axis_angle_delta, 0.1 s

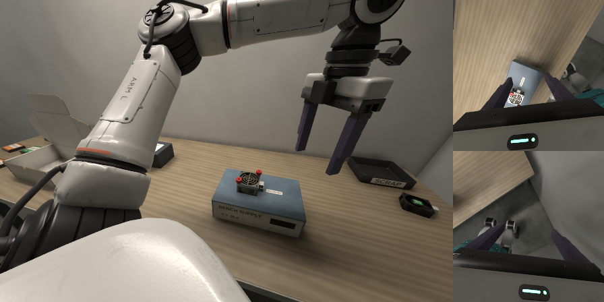R 397 -314 305, 0 0 -100, 0 -100 0, 128. L 459 194 216, 1 0 -100, -35 -94 0, 88. Base. Head 54 30. Camera 123 74 400, 50 70 -50, 81 -58 0

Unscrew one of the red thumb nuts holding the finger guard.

right position: 0.0 0.0 0.0; rotation: -0.92 -0.39 -0.09 0.1
left position: -2.1 4.6 -1.8; rotation: 0.02 0.03 -1.00 17.1; gripper: 7.2
base: 0.0 0.0 0.0
